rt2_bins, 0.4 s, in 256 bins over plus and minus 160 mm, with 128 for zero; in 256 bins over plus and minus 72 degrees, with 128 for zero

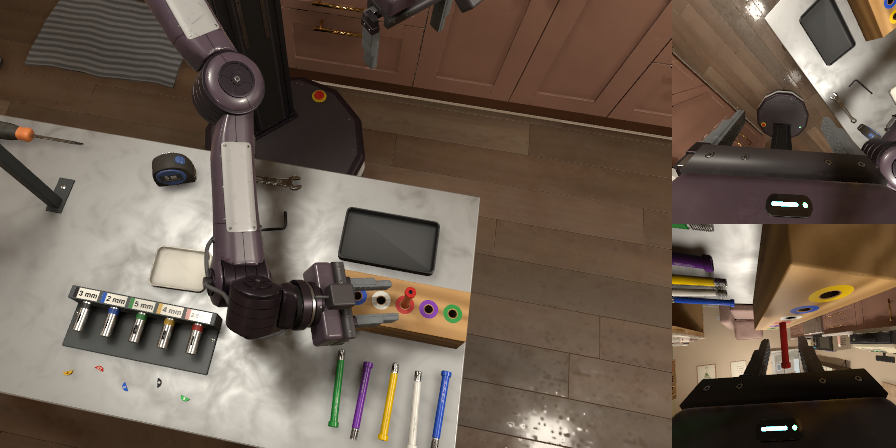R 713 -187 110, 37 81 -44, -91 42 0, 40. L 443 24 290, 0 0 -100, 0 -100 0, 110. Camera 836 -359 891, -32 21 -92, 56 83 0

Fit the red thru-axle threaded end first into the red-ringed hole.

0 117 102 160 128 128 128 162 128 128 128 128 128 128 0
